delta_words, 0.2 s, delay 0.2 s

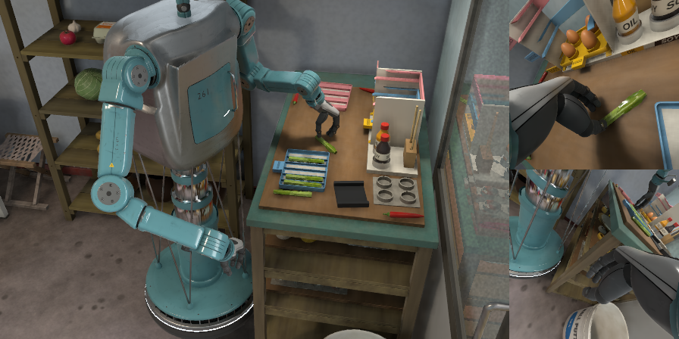R -94 1128 1056, 0 100 0, 48 0 88, 19, tips 15 30 124, 24 64 125, 6 64 126. L 225 1010 1584, -14 99 -7, -87 -16 -46, 28, tips 15 -25 124, 24 -68 125, 7 -68 125. Base. Camera 1836, -2 59 81, 100 3 0

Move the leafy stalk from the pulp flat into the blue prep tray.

R open 1t500500500i500500500m500500500 L left 1 up 1 near 1 cw 5 close 5t500495500i500502500m499503499 B500500500
